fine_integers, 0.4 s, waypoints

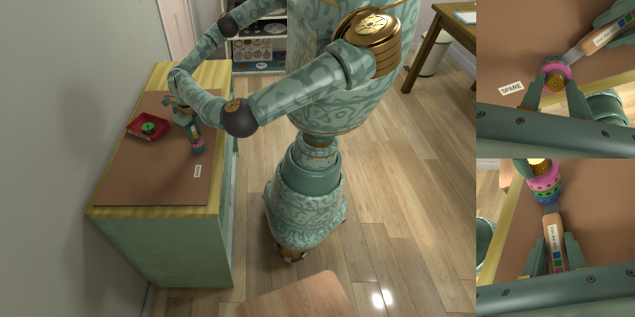R 501 -87 28, -11 69 -71, 99 16 0, 27. L 485 17 77, 0 0 -100, -69 -72 0, 34. Base. Camera 397 739 728, -6 -67 -74, -99 15 -6
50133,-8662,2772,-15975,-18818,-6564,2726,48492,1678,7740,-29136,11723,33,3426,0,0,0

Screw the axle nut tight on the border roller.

50118,-8634,2845,-15914,-18746,-6609,0,48419,1760,7786,-31401,-1160,50,3426,32,-11,2
